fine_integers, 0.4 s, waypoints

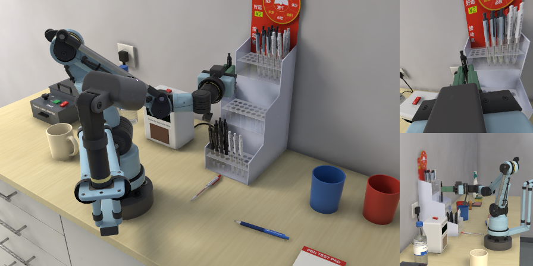R 321 170 1192, 50 86 0, 86 -50 0, 12. Camera 66 -976 1669, 13 86 -50, 99 -16 -2
32122,16962,119226,-15864,-9135,-15858,1184

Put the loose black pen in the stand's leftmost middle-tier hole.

32083,17003,118559,-15813,-9139,-15884,30
